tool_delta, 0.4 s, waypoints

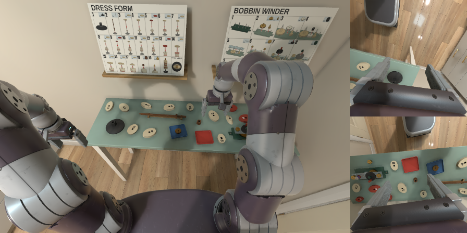R 185 534 460, 0 100 0, -100 0 -4, 94. L -427 553 305, 0 100 0, -100 0 -4, 94. Base. Camera 783, 0 78 63, 100 0 0

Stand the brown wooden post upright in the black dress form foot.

R500500500500500500500 L500500500500500500500 B558606471
